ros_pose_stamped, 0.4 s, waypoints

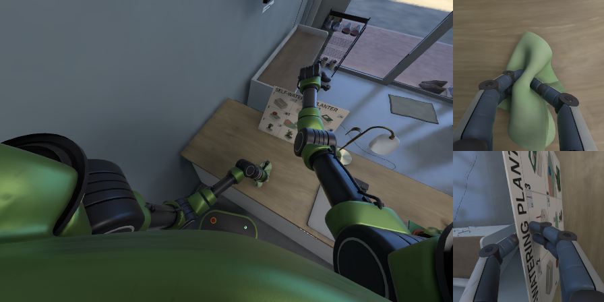R 824 -314 259, 4 -29 -96, -93 34 -14, 3, tips 0 -8 145, 12 9 147, -12 14 146. L 449 -135 25, 50 -23 -84, -50 -86 -6, 8, tips 0 8 144, 12 -14 149, -12 -20 144. Base. Head 11 62. Camera 97 13 886, 46 9 -88, 19 -98 0
right_pose: {position: {x: 0.8242, y: -0.3143, z: 0.2594}, orientation: {x: 0.557, y: -0.817, z: 0.131, w: 0.065}}
right_gripper: {position: 0.0025}
right_thumb: {thumb_x: 0.0000, thumb_y: -0.0085, thumb_z: 0.1446}
right_index: {index_x: 0.0115, index_y: 0.0087, index_z: 0.1465}
right_middle: {middle_x: -0.0115, middle_y: 0.0137, middle_z: 0.1465}
left_pose: {position: {x: 0.4487, y: -0.1352, z: 0.0248}, orientation: {x: 0.923, y: -0.258, z: 0.283, w: 0.045}}
left_gripper: {position: 0.0079}
left_thumb: {thumb_x: 0.0000, thumb_y: 0.0080, thumb_z: 0.1436}
left_index: {index_x: 0.0115, index_y: -0.0139, index_z: 0.1491}
left_middle: {middle_x: -0.0115, middle_y: -0.0201, middle_z: 0.1436}
base: {forward: 0.0000, left: 0.0000, turn_left: 0.000}
head: {pan: 0.195, tilt: 1.082}

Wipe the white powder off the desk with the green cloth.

right_pose: {position: {x: 0.8243, y: -0.3147, z: 0.2565}, orientation: {x: 0.555, y: -0.818, z: 0.137, w: 0.060}}
right_gripper: {position: 0.0000}
right_thumb: {thumb_x: 0.0000, thumb_y: 0.0146, thumb_z: 0.1306}
right_index: {index_x: 0.0115, index_y: -0.0004, index_z: 0.1435}
right_middle: {middle_x: -0.0115, middle_y: -0.0043, middle_z: 0.1386}
left_pose: {position: {x: 0.4270, y: -0.1806, z: 0.0227}, orientation: {x: 0.923, y: -0.259, z: 0.281, w: 0.044}}
left_gripper: {position: 0.0000}
left_thumb: {thumb_x: 0.0000, thumb_y: -0.0116, thumb_z: 0.1329}
left_index: {index_x: 0.0115, index_y: 0.0125, index_z: 0.1371}
left_middle: {middle_x: -0.0115, middle_y: -0.0133, middle_z: 0.1419}
base: {forward: 0.0000, left: 0.0000, turn_left: 0.001}
